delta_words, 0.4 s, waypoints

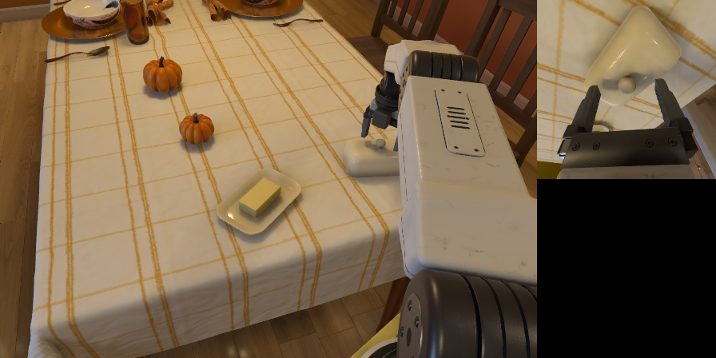R 262 579 742, 0 100 -1, 80 0 -60, 68. Camera 658, 2 69 72, 100 -2 0

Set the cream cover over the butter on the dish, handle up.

R down 9 tipaway 0
